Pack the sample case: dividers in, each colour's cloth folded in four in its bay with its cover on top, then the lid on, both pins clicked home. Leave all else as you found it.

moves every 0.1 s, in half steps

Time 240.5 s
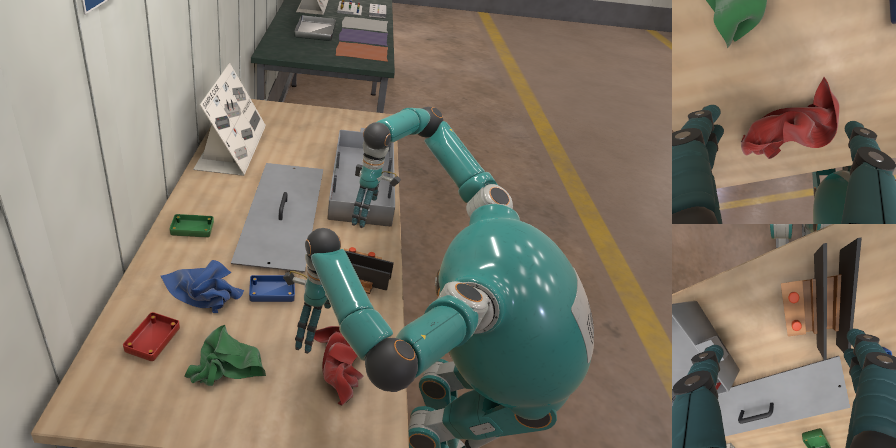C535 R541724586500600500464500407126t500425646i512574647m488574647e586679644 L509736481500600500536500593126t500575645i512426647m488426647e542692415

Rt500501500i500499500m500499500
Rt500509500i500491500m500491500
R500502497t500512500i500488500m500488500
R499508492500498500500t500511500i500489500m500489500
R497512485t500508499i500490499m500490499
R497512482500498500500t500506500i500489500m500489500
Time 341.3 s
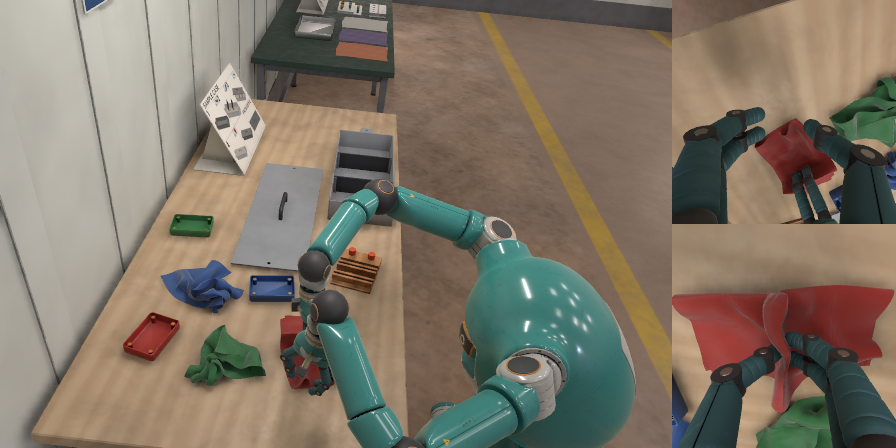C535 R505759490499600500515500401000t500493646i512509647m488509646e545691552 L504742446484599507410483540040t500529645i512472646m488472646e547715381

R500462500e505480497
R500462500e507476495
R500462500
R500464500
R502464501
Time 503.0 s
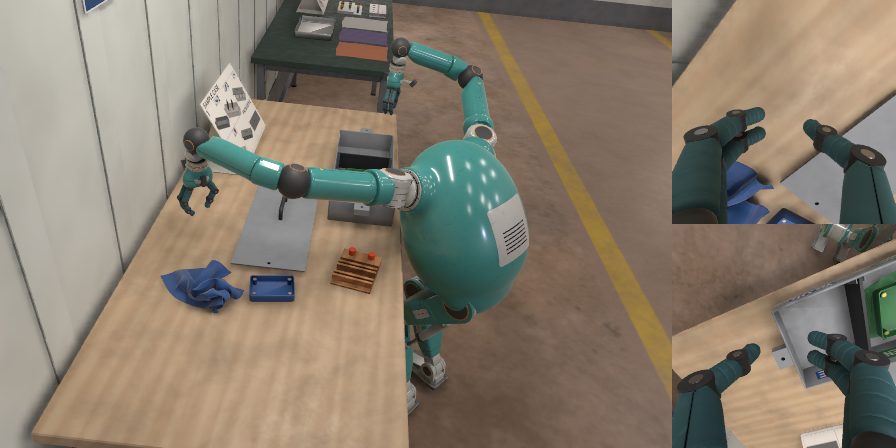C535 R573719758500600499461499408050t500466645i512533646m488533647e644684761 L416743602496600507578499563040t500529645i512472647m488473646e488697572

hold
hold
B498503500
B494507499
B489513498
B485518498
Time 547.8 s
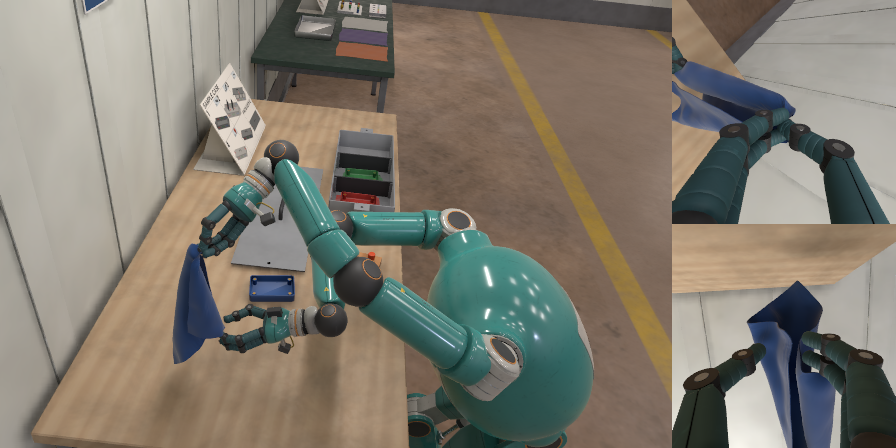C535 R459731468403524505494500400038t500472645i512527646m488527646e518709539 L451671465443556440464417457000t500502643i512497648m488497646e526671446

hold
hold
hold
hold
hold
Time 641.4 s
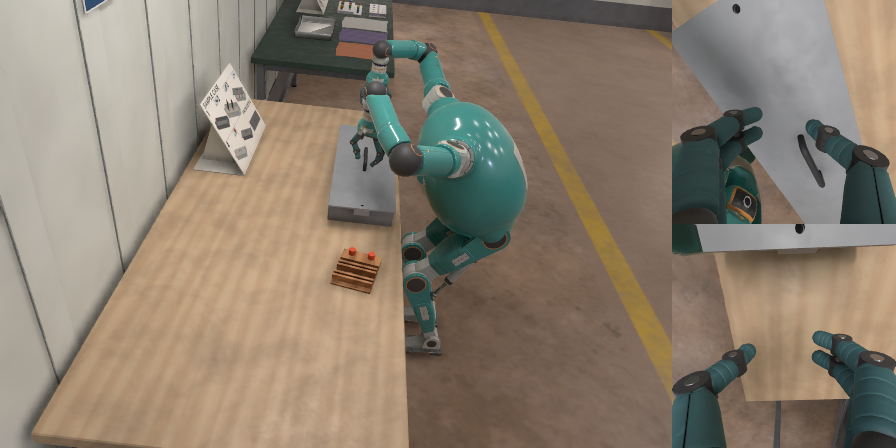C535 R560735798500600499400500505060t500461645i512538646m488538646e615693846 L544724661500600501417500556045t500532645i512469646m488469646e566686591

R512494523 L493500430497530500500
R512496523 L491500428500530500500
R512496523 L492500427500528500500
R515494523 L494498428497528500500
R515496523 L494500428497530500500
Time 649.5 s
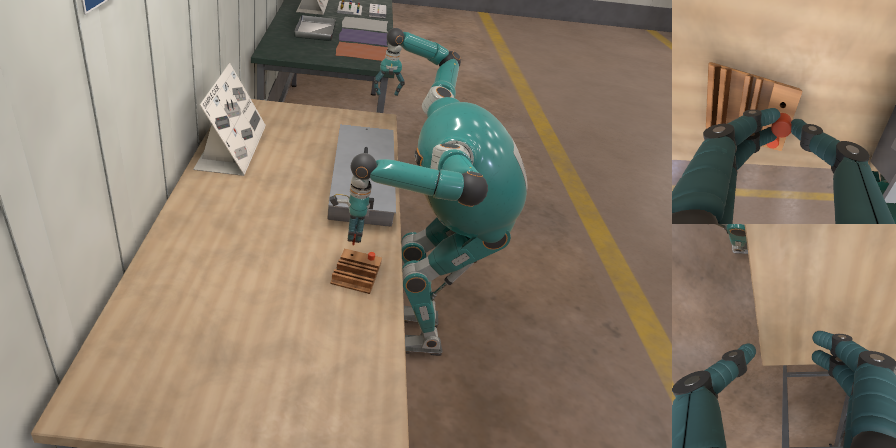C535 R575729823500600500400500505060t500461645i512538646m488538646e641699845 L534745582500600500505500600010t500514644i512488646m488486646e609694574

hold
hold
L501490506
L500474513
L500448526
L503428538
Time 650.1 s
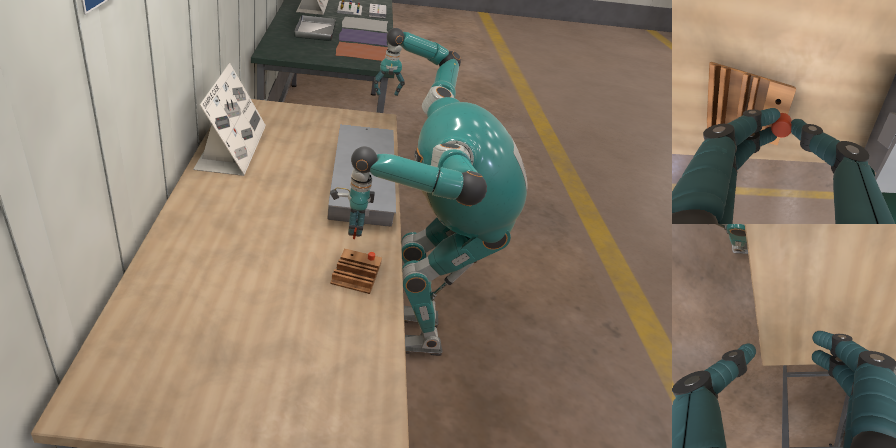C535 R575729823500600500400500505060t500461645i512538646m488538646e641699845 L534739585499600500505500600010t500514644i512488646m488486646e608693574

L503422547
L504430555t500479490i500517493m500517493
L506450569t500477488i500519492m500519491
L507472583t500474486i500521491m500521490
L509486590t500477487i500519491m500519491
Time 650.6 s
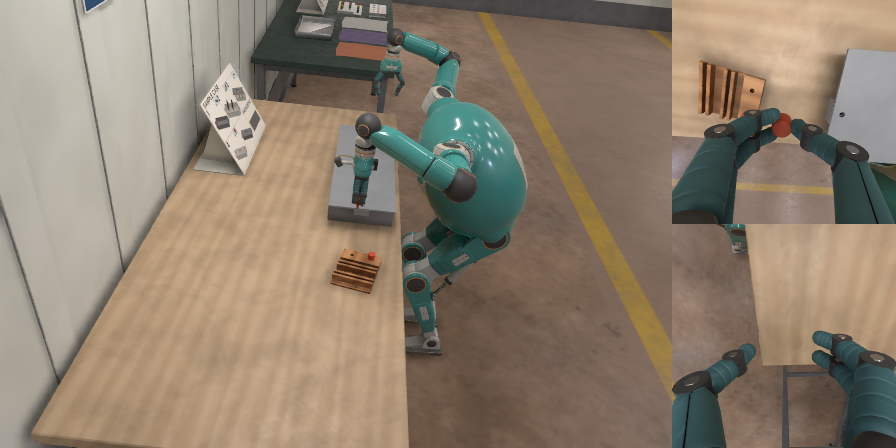C535 R575729823500600500400500505060t500461645i512538646m488538646e641699845 L536723603499600500505500600010t500514644i512488646m488486646e601692575

L509494590t500478489i500517492m500518492
L509498590t500477488i500518491m500519491
L510500593t500476487i500520491m500520490
L510498593t500475486i500521490m500521490
L508498592e443488523
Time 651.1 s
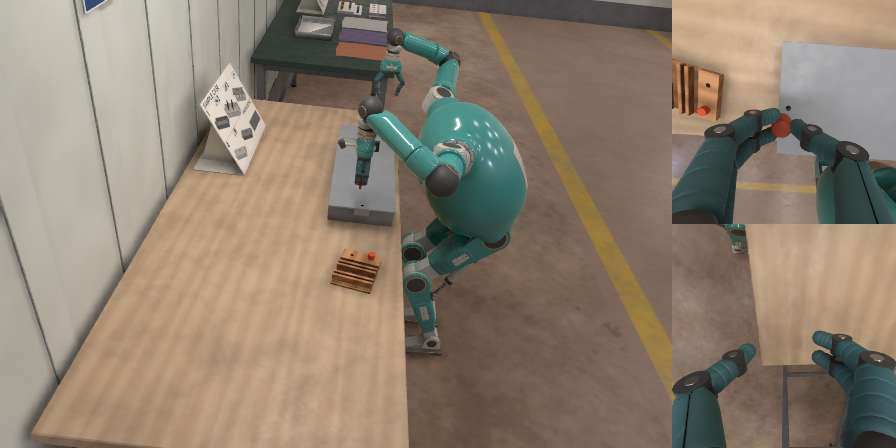C535 R575729823500600500400500505060t500461645i512538646m488538646e641699845 L538722628499600499505501600010t500514644i512488646m488486646e588691578

L508498592
L508496592
L511500591
L509498590
L508498592
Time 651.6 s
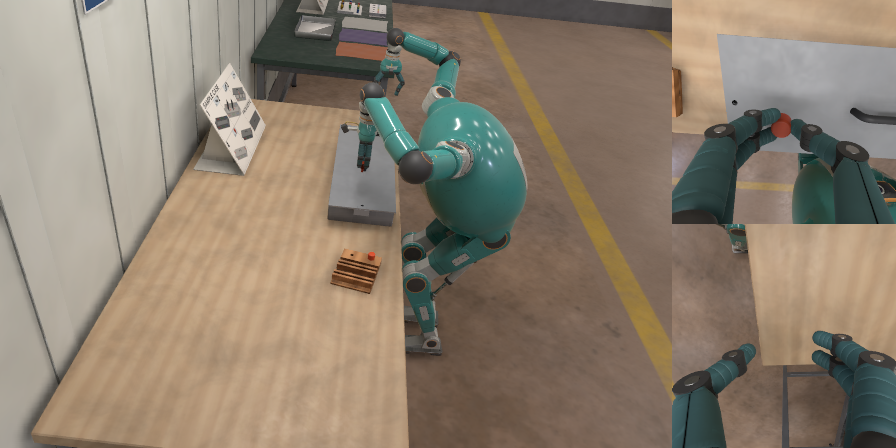C535 R575729823500600500400500505060t500461645i512538646m488538646e641699845 L541721653500600499505501600010t500514644i512488646m488486646e570687588

L508498592e438478558
L510498593
L510496593503500500500
L508496592
L509498590
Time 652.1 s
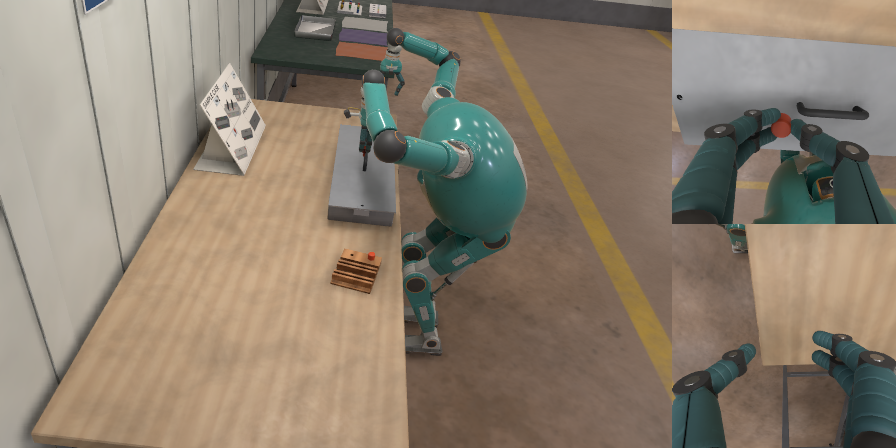C535 R575729823500600500400500505060t500461645i512538646m488538646e641699845 L543720679500600500505500600010t500514644i512488646m488486646e553682607

L508498592e458478580
L510496593e466476583
L510496593501502498500e470480584
L508498592
L508498592
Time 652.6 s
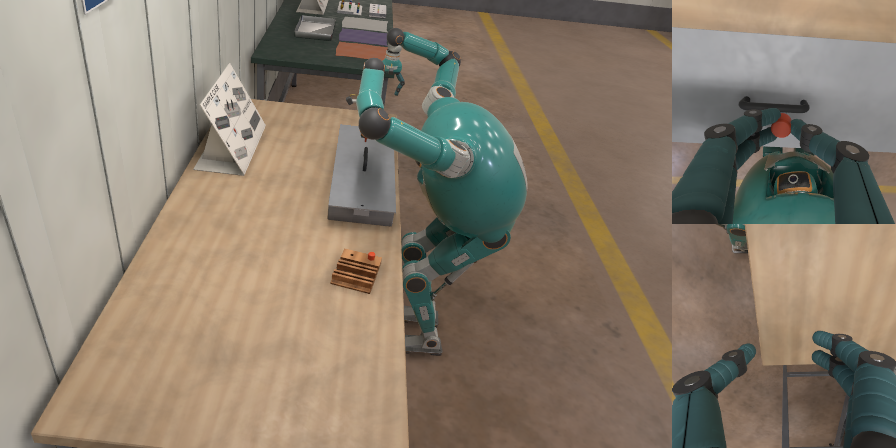C535 R575729823500600500400500505060t500461645i512538646m488538646e641699845 L546720705500600499506501600009t500514644i512488646m488486646e543676631

L511498591
L511496591
L508498592
L508502592e505490589
L511506591e510492586
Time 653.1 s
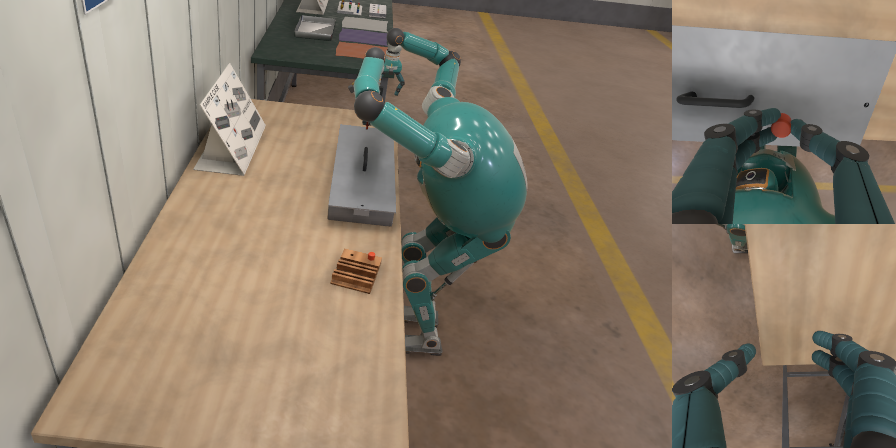C535 R575730823500600500400500505060t500461645i512538646m488538646e641699845 L549720730500600499506501600009t500514644i512488646m488486646e541674656

L511510591e512500587
L511512591e515506587
L511512591e520508586
L511514591e526510585
L509524587e527516581
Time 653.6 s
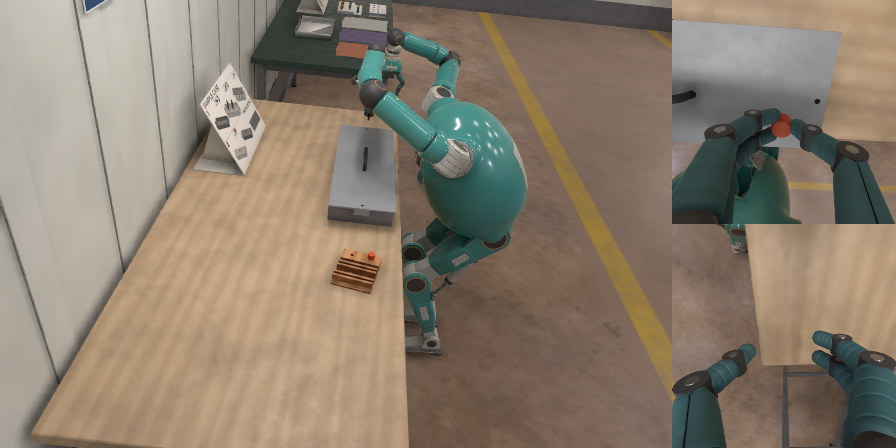C535 R575729823500600500400500505060t500461645i512538646m488538646e641699845 L552723756500600499506501600009t500514644i512488646m488486646e546675681

L508534579e526522573
L506532553e518520551
L502524530e508514525
L500512513
L500504503
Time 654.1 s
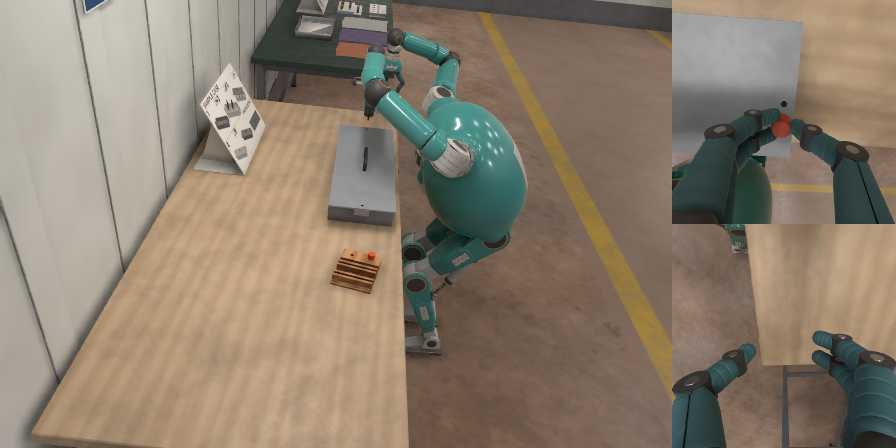C535 R575729823500600500400500505060t500461645i512538646m488538646e641699845 L553730769500600500506500600009t500514644i512488646m488486646e551679694

hold
hold
L500504500
L500508500
L499514502
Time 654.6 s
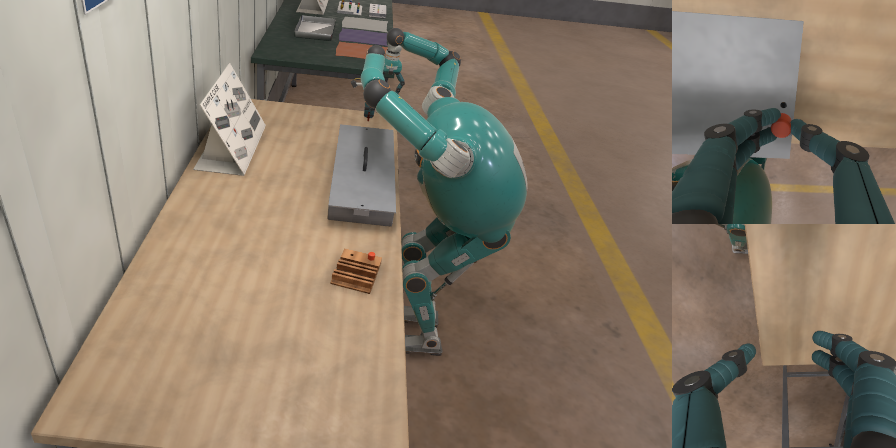C535 R575729823500600500400500505060t500461645i512538646m488538646e641699845 L553731769500600500506500600009t500514644i512488646m488486646e550680693

L496520502
L497516500
L499510502
hold
hold
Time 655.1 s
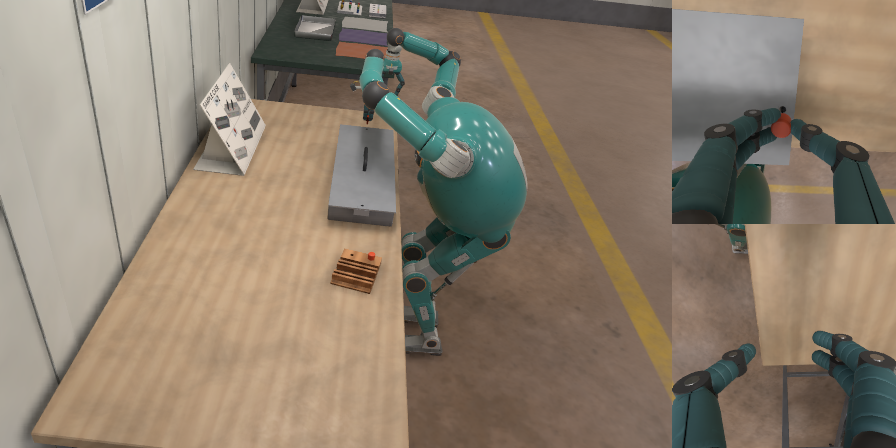C535 R575729824500600500400500505060t500461645i512538646m488538646e641699845 L552735769500600500506500600009t500514644i512488646m488486646e549682694

hold
L500502500
L500504500
L500510500
L500514500
L500516500
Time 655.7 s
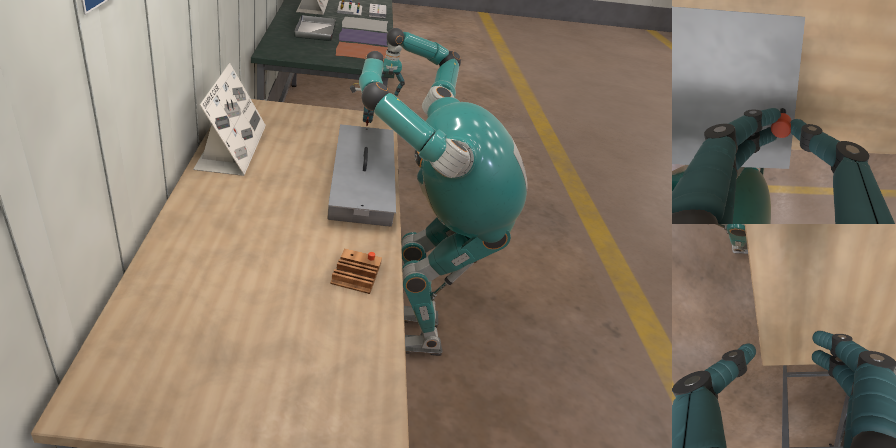C535 R575729823500600500400500505060t500461645i512538646m488538646e641699845 L552737769500600500506500600009t500514644i512488646m488486646e549682694

L500516500
L500516500
L500514500
L500510500
L500506500
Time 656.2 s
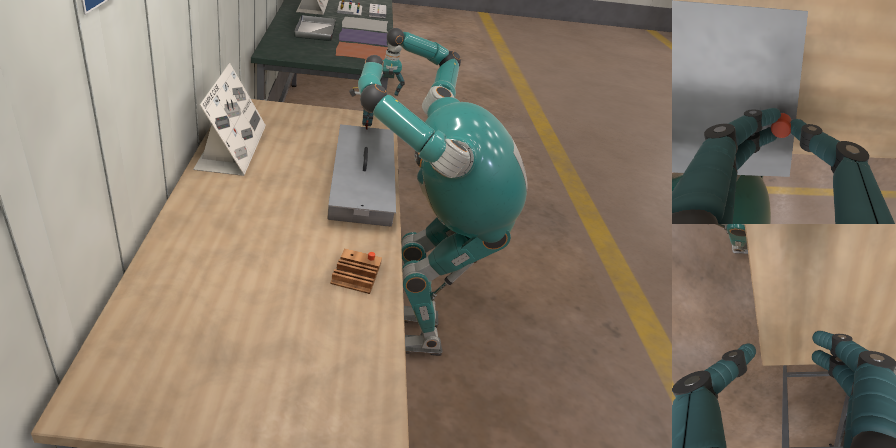C535 R575729823500600500400500505060t500461645i512538646m488538646e641699845 L552740769500600500506500600009t500514644i512488646m488486646e548684694

hold
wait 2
L500502500
L500504500
L500506500
L500508500
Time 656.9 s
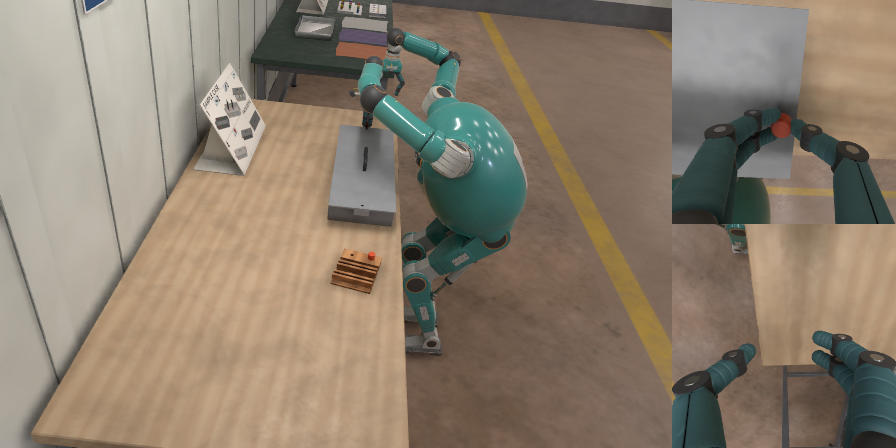C535 R575729823500600500400500505060t500461645i512538646m488538646e641699845 L552741769500600500506500600009t500514644i512488646m488486646e548685694

L500510500
L500510500
L500508500
hold
hold
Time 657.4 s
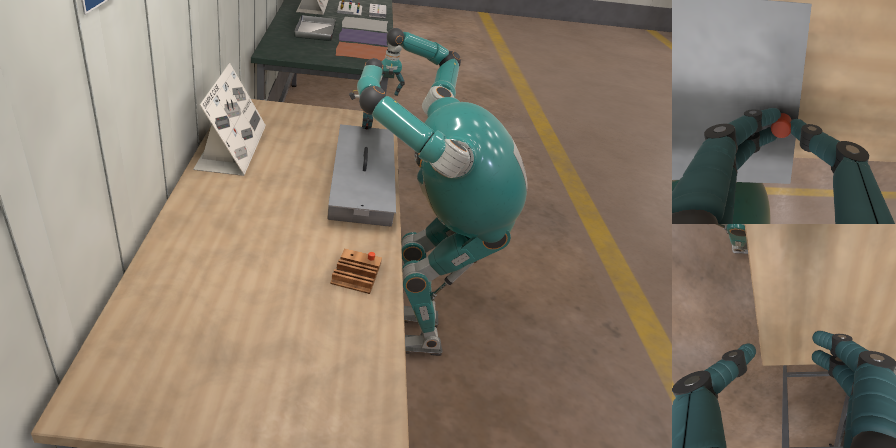C535 R575729823500600500400500505060t500461645i512538646m488538646e641699845 L552744769500600500506500600009t500514644i512488646m488486646e547686693

hold
Lt500476487m500522489
L500502500
L500506500
L497508500
L497506500t500480490i500518492m500519491
R500500500 Lt500482492i500515493m500517493
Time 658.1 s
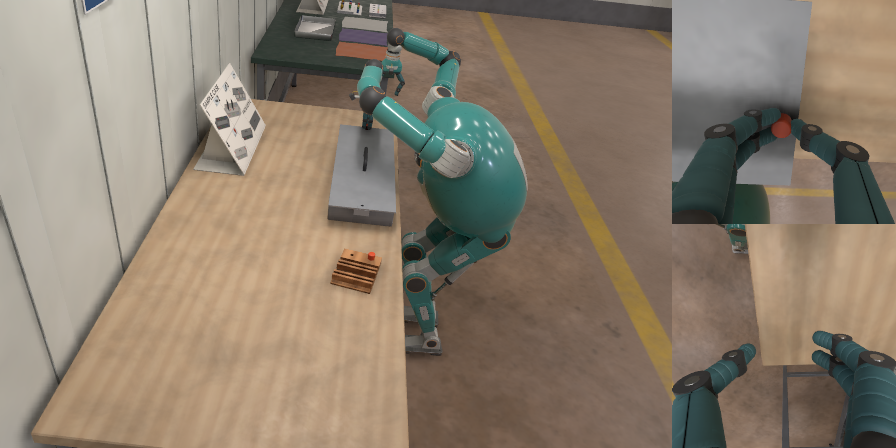C535 R575729823500600500400500505060t500461645i512538646m488538646e641699845 L552744769500600500506500600010t500514644i512488646m488486646e547686693

Lt500479490i500518492m500519491
Lt500477488i500520491m500521490
Lt500475486i500521490m500522489
Lt500475487
hold
L498506499
L498508499
L497510500
L497514500
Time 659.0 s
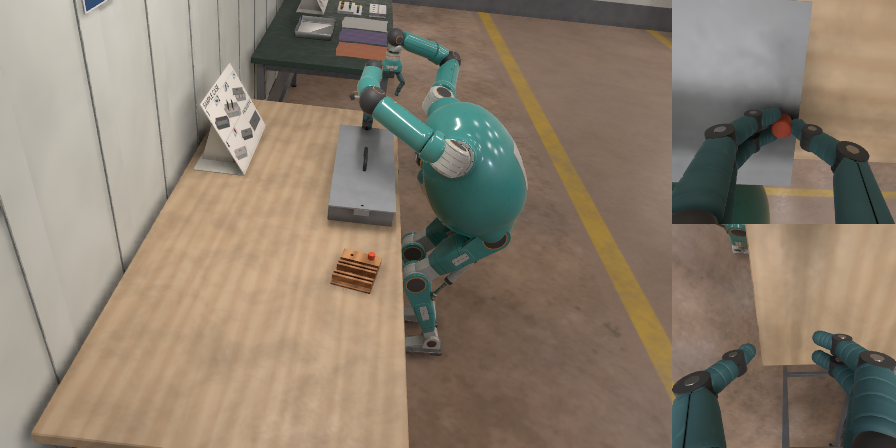C535 R575729823500600500400500505060t500461645i512538646m488538646e641699845 L552744769500600500506500600009t500514644i512489646m488486645e547686693

L498514499
L497514500
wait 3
L497512500
L497510500
L497506500
L497500500
L497496500
L497492500
L497490500
L497488500
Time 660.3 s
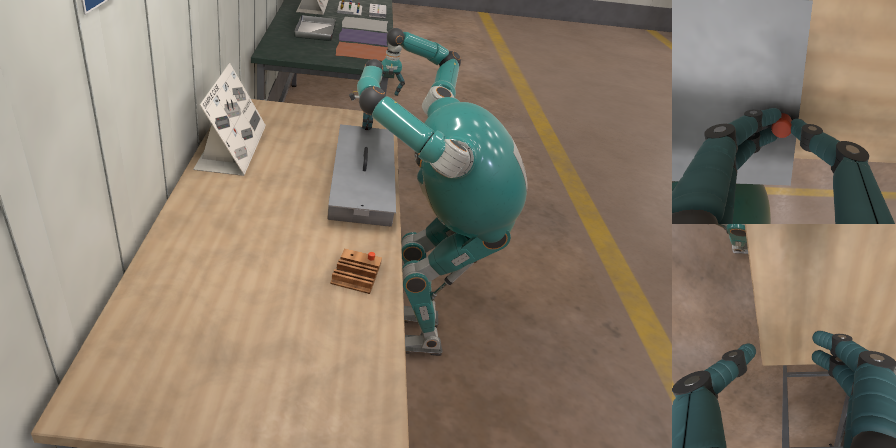C535 R575729824500600500400500505060t500461645i512538646m488538646e641699845 L552744769500600499506501600010t500514644i512489646m488486645e547686694

hold
hold
hold
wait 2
L500494500t500487494i500511496m500511496
L500498500t500501500i500501500m500501500
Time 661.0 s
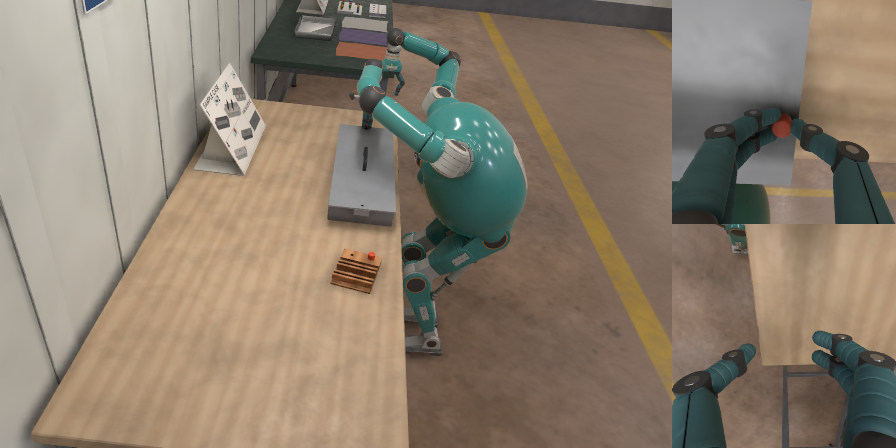C535 R575729824500600500400500505060t500461645i512538646m488538646e641699845 L552744769500600500506500600010t500514645i512488646m488486646e547686693

Lt500501500i500499500m500499500
L500498500t500502499i500498499m500498499
L500502500t500503499i500497499m500497499
Lt500508500i500489500m500492500
Lt500510501i500486500m500488500
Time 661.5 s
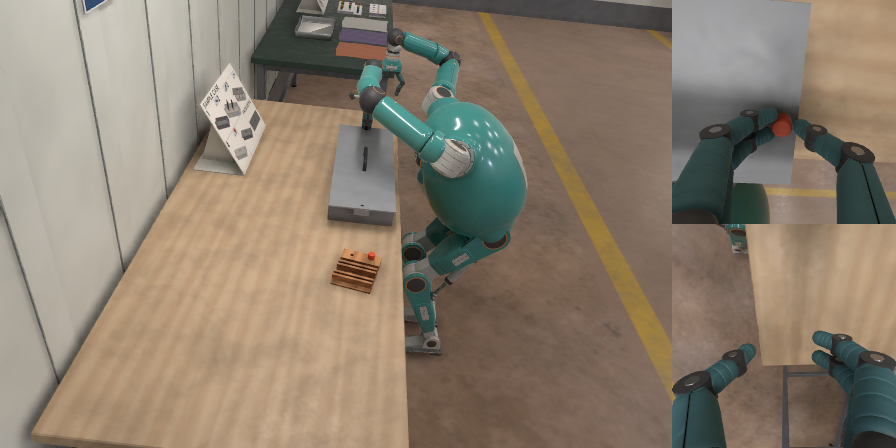C535 R575729823500600500400500505060t500461645i512538646m488538646e641699845 L552744769500600500506500600021t500520644i512483646m488481646e547686693

Li500490500m500492501
Li500495500
hold
Lt500501500
hold
L501498498
L501486498
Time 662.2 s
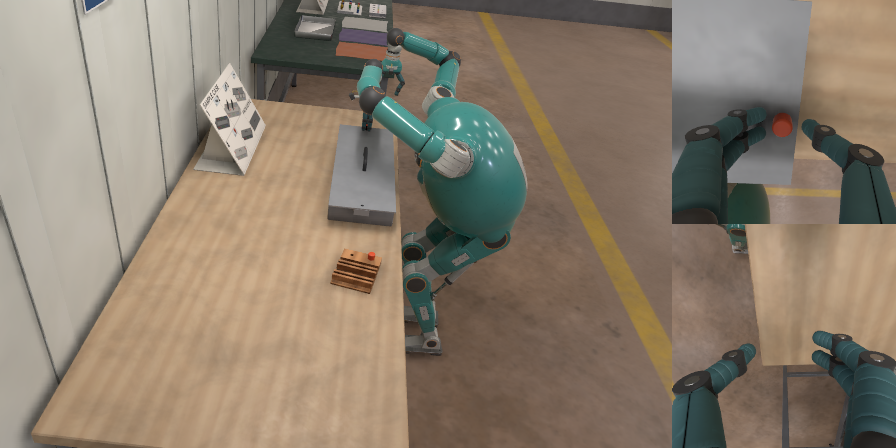C535 R575729823500600500400500505060t500461645i512538646m488538646e641699845 L552744769500600500506500600037t500528645i512474646m488473647e547686693

L500468497
L499438494
L500418484
L498426458
L497446431
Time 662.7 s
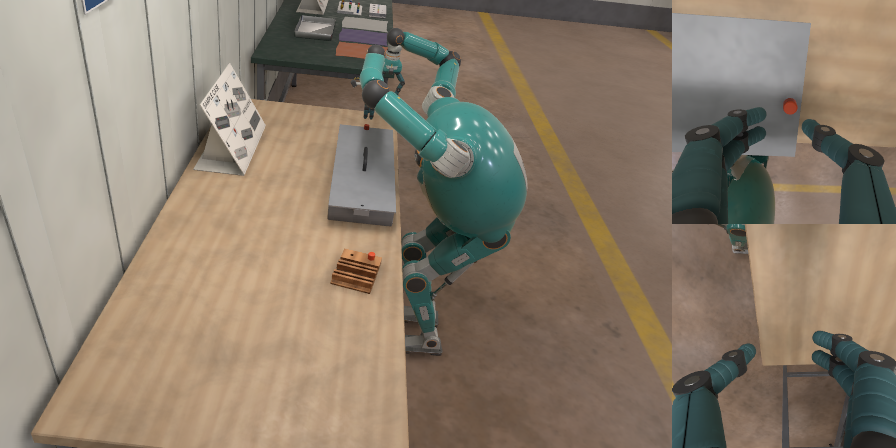C535 R575729824500600500400500505060t500461645i512538646m488538646e641699845 L552728764500600500506500600037t500528645i512474646m488473647e548678689

L497472412
L496492404e472484408
L498500401
L498500401
L497502402
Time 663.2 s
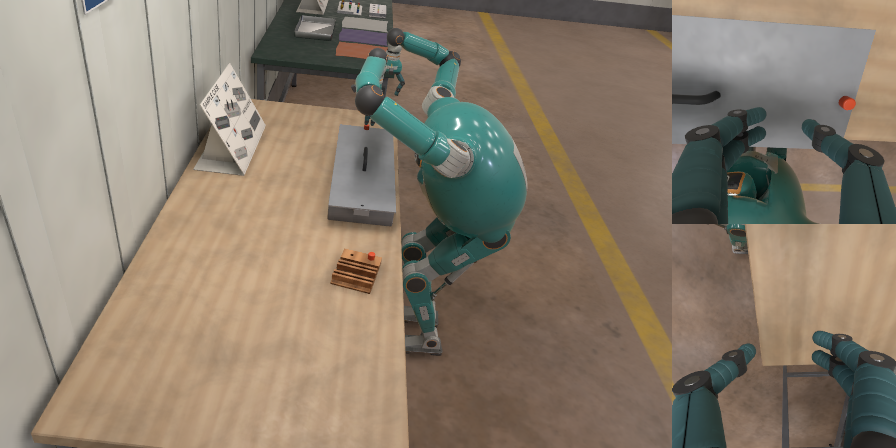C535 R575729823500600500400500505060t500461645i512538646m488538646e641699845 L551724738500600501506499600037t500528645i512474646m488473647e541675663

L497502402
L498500401
L497500399e507502403
L495500401
L497500402
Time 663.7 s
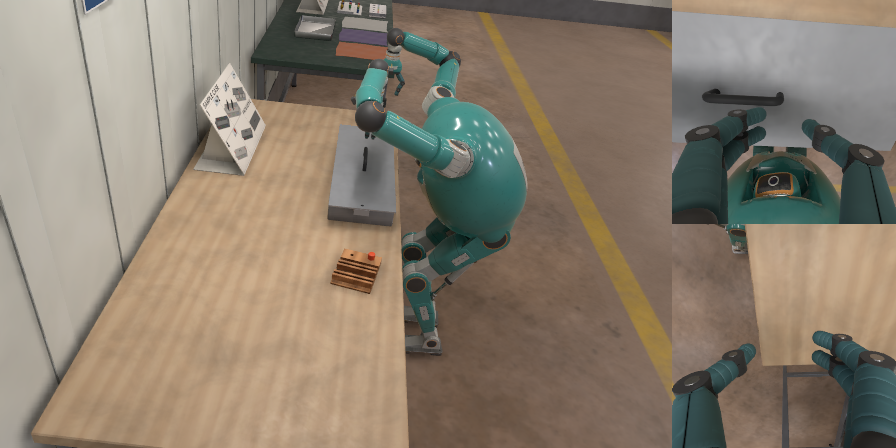C535 R575729823500600500400500505060t500461645i512538646m488538646e641699845 L550724711500600501506499600037t500528645i512474646m488473647e542676636

L497502402
L497502402
L497500402e543512406
L497500402
L498500401497498500500
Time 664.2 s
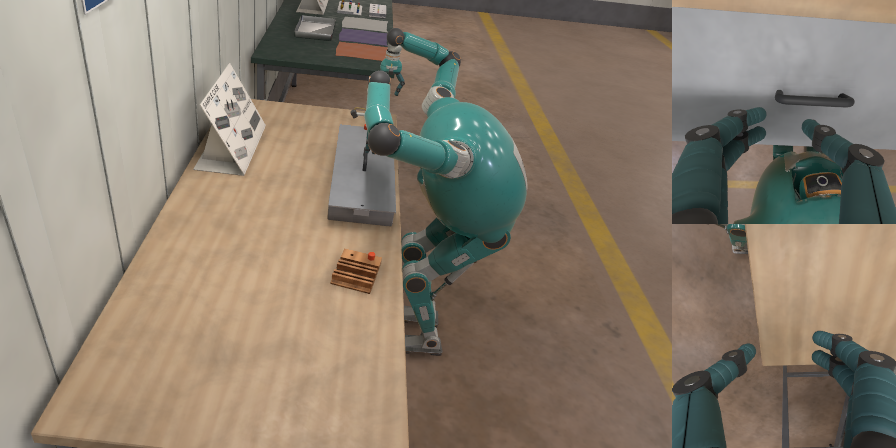C535 R575730823500600500400500505060t500461645i512538646m488538646e641699845 L550724683500600501506499600037t500528645i512474646m488473647e552681609

L497500402
L497500402
L497500402
L497500402
L497500402
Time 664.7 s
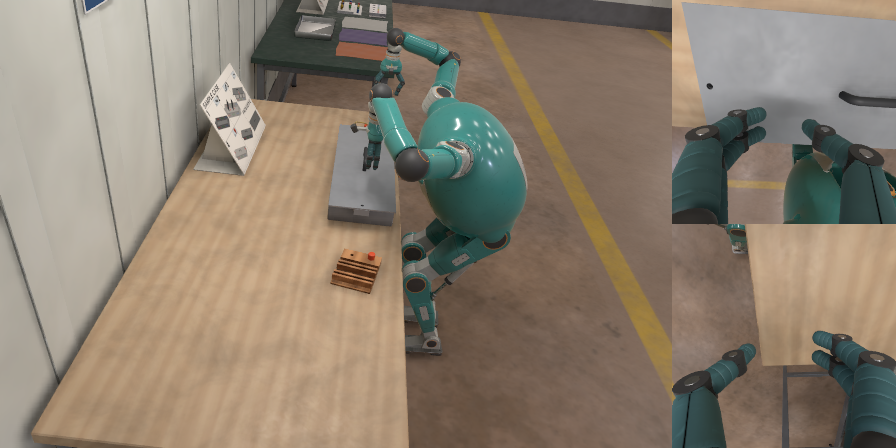C535 R575729823500600500400500505060t500461645i512538646m488538646e641699845 L549724656500600501505499600037t500528645i512474646m488473647e572688587

L497500402
L499500403
L499504403
L497508402
L499514403
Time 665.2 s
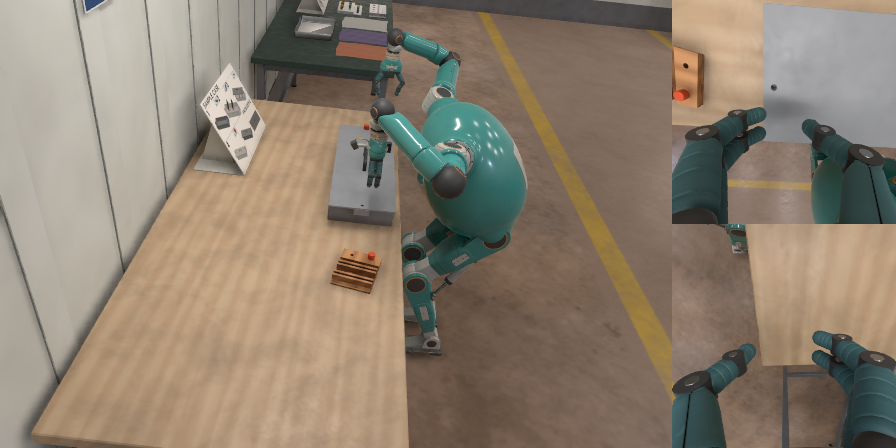C535 R575729823500600500400500505060t500461645i512538646m488538646e641699845 L548725629500600501505499600037t500528645i512474646m488473647e597692576

L500518405e574514485
L502520406
L500522405
L500524405497500500500
L500522405
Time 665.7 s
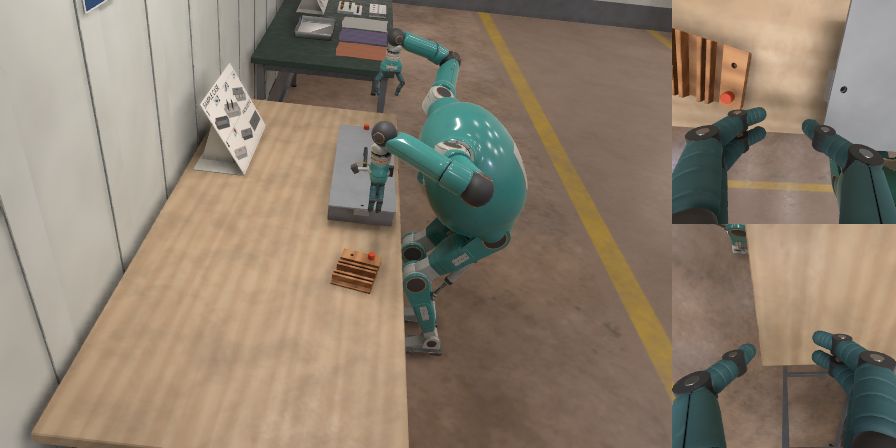C535 R575729823500600500400500505060t500461645i512538646m488538646e641699845 L548731602500600501505499600037t500528645i512474646m488473647e615694574

L500524405e538510500
L502530409
L501548423
L500562443
L498554468
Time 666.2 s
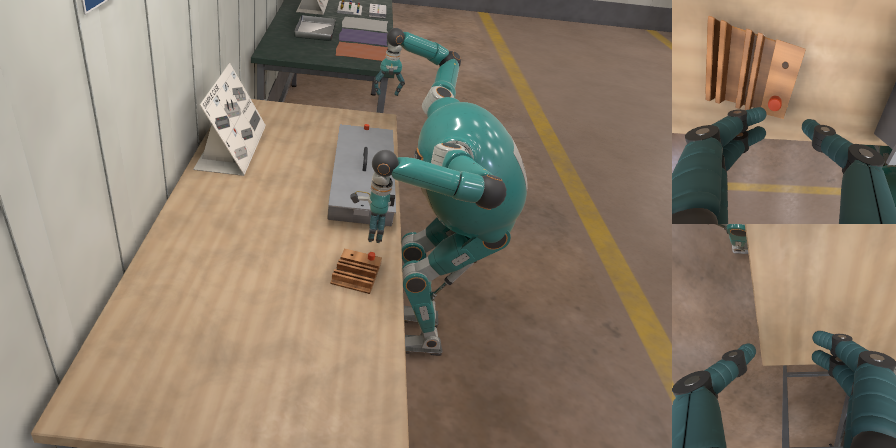C535 R575729823500600500400500505060t500461645i512538646m488538646e641699845 L549743580501600501505499600037t500528645i512474646m488473647e623695575

L499538486
L501520496
hold
hold
hold
L499504502
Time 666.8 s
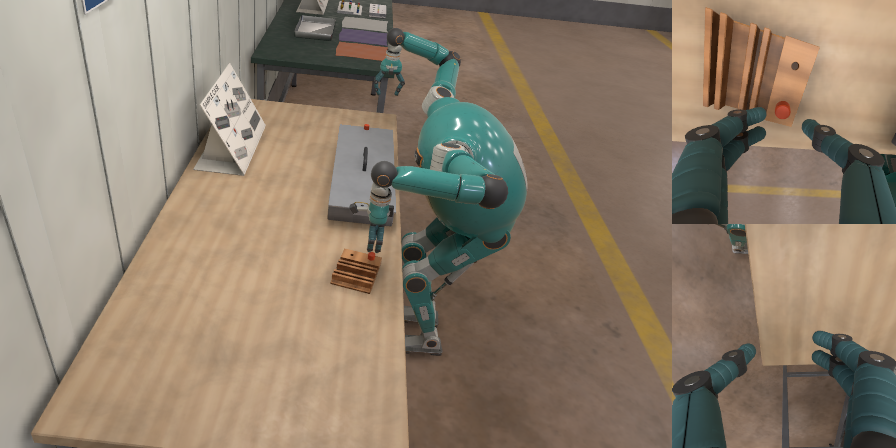C535 R575729823500600500400500505060t500461645i512538646m488538646e641699845 L549748578500600500505500600037t500528645i512474646m488473647e624695575

L499512502
L500522500
L500530500e501506498
L500534500e501508498
L499534502
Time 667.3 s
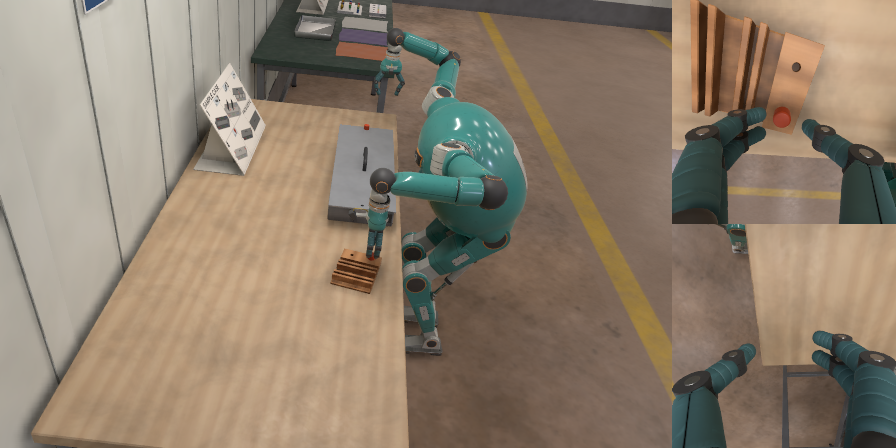C535 R575730823500600500400500505060t500461645i512538646m488538646e641699845 L548754578500600500505500600037t500528645i512474646m488473647e624696575

L499526502
L500514500
L500506500
hold
hold
hold
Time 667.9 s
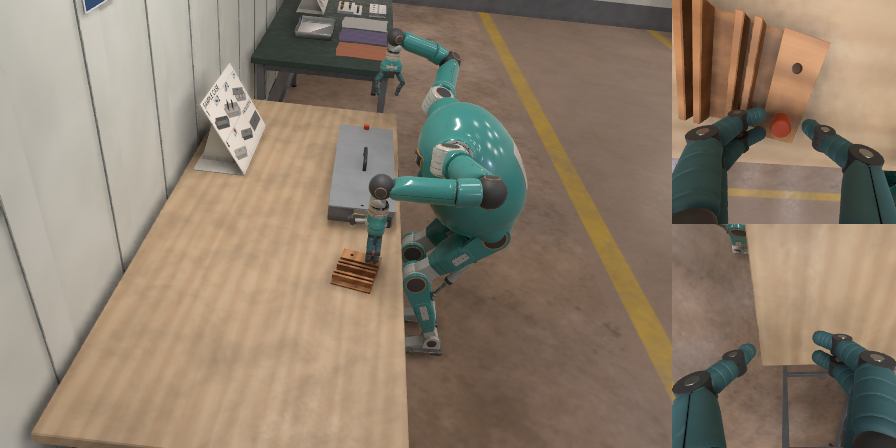C535 R575729823500600500400500505060t500461645i512538646m488538646e641699845 L548758578500600500505500600037t500528645i512474646m488473647e624696575

Lt500496500i500505500m500505500
hold
Lt500496500m500505500
Lt500496500i500505500m500505500
Lt500496500i500504500m500505500
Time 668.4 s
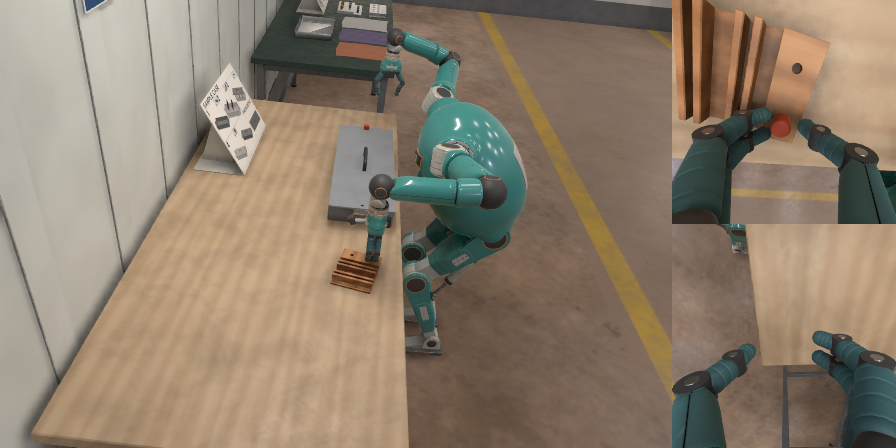C535 R575729823500600500400500505060t500461645i512538646m488538646e641699845 L548758578500600500505500600026t500522645i512480646m488479647e624696575

Lt500496500i500504500m500505500
Lt500496500i500505500m500505500
Lt500496500m500505500
Lt500496500i500505500m500505500
Lt500496500i500505500m500505500
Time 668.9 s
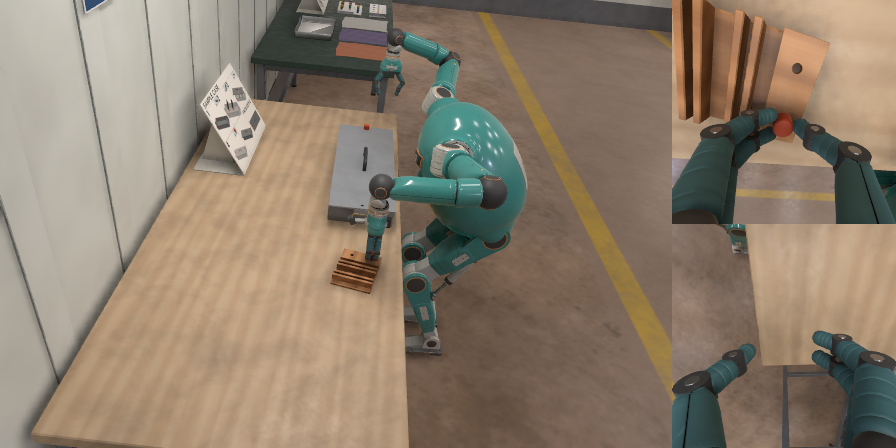C535 R575729823500600500400500505060t500461645i512538646m488538646e641699845 L548758578500600500505500600015t500517645i512486647m488485647e624696575

Lt500501500i500505500m500500499
Lt500495498i500503499m500505498
Lt500484493i500511495m500513495
Lt500478490i500514493m500517493
hold
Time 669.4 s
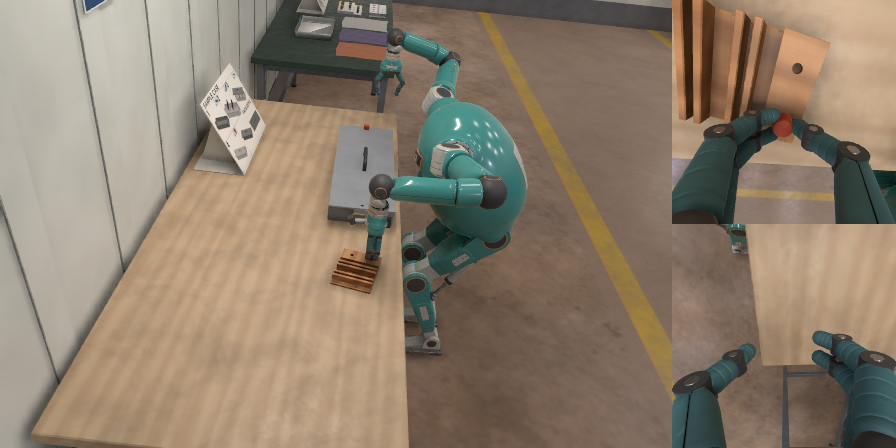C535 R575729823500600500400500505060t500461645i512538646m488538646e641699845 L548758578500600500505500600011t500515645i512488646m488487646e624696575

Li500514494
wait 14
L500496500
L500490500
L500480500
L501472498
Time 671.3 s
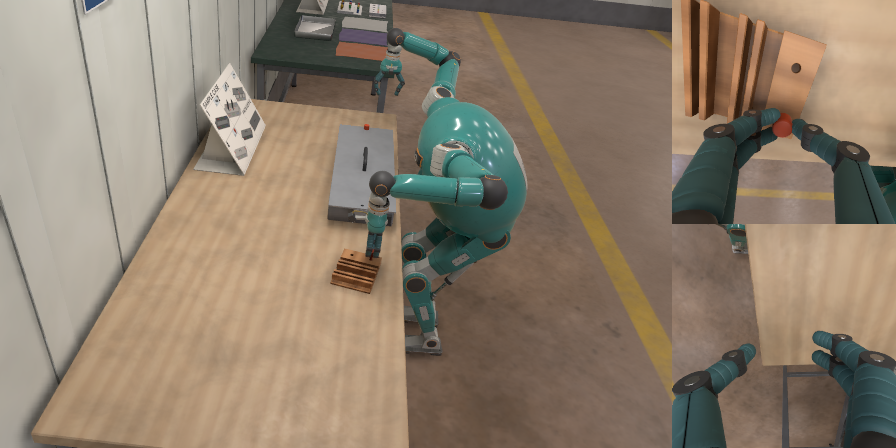C535 R575729823500600500400500505060t500461645i512538646m488538646e641699845 L548755578500600500505500600011t500515645i512488646m488487646e624696575

L500468500
L500468500
L500468500
L500470500
L500478500
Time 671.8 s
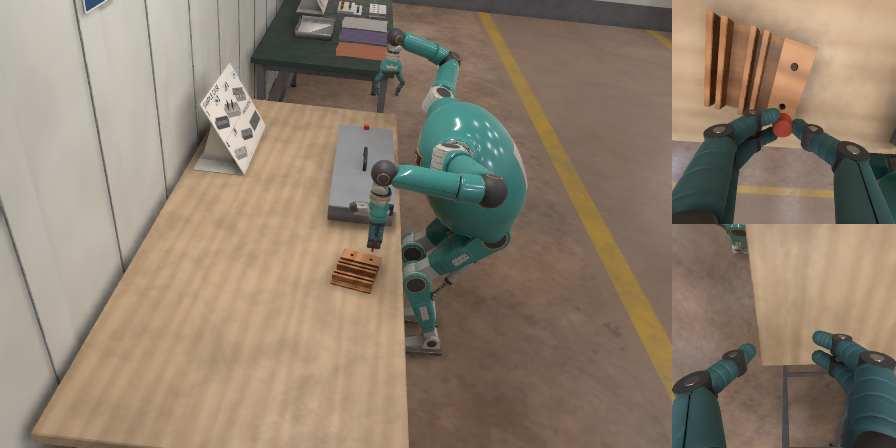C535 R575729823500600500400500505060t500461645i512538646m488538646e641699845 L548747578500600500505500600011t500515645i512488646m488487646e624695575

L500488500
L500494500e497508497
hold
hold
hold
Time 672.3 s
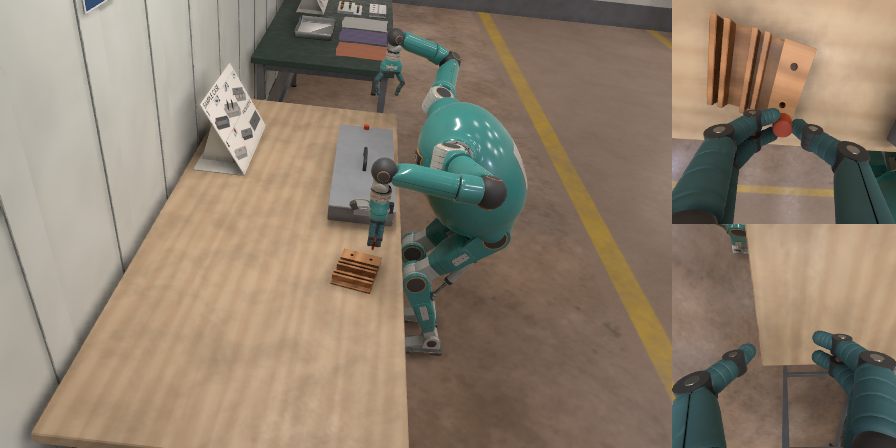C535 R575729823500600500400500505060t500461645i512538646m488538646e641699845 L548745578500600500505500600011t500515645i512488646m488487646e623696575

L498490506
L497474516
L496452530
L493438543
L491444562
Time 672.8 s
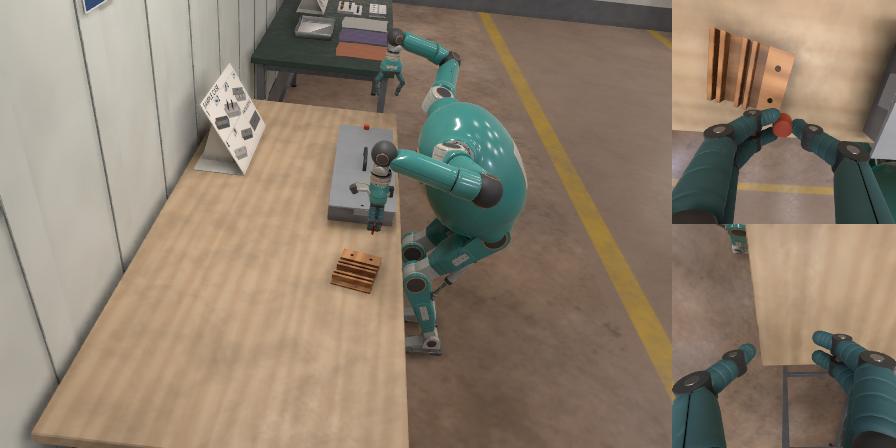C535 R575729823500600500400500505060t500461645i512538646m488538646e641699845 L547734586500600500505500600011t500515645i512488646m488487646e620695575

L491462575t500479490i500517492m500519492
L490482582i500516493m500518493
L489494586t500481491i500514493m500516493e456500497
L489500589e449500500
L489500589
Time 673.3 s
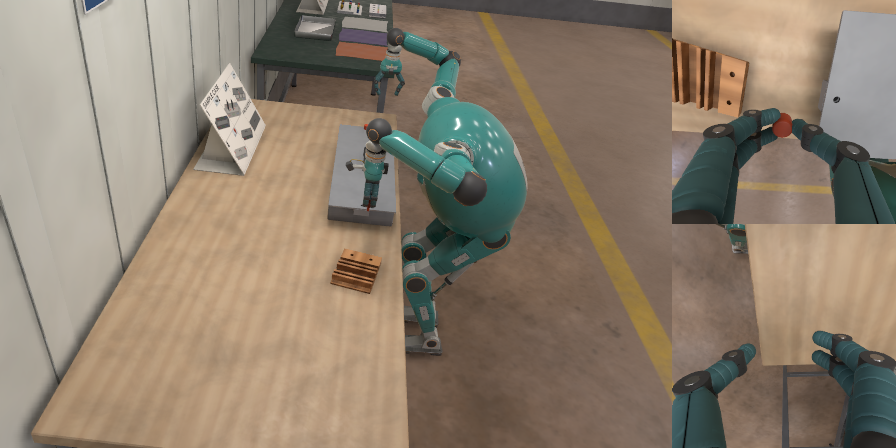C535 R575729823500600500400500505060t500461645i512538646m488538646e641699845 L544730610500600499505501600010t500515645i512488646m488487646e609694574

L489500589
L490500585
L492500563
L495500537
L499500517i500514494
